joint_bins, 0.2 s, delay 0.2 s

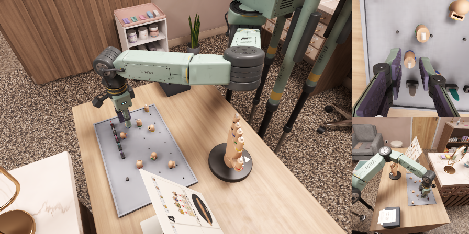R joints -53 105 93 101 75 84 -49, 734 18 49, 0 0 -100, -4 100 0, 25. Torso joints 611. Base. Camera 815 594 658, -30 -61 -74, -88 47 -3

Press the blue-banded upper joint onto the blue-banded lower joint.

128 128 128 128 128 128 128 54 128 128 128 128
